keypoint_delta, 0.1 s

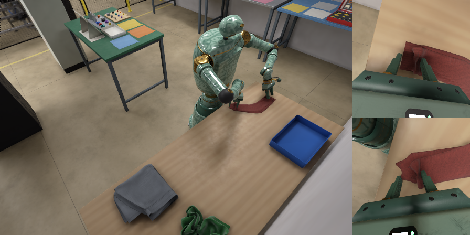R 389 1148 1115, -1 100 -1, 99 0 -17, 50. L 703 1142 1203, 30 90 -32, -73 0 -69, 50. Base. Camera 1975, -5 75 66, 100 6 0

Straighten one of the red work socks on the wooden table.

R496493502505501499496501500 L504488506500499501500499501 B500500500
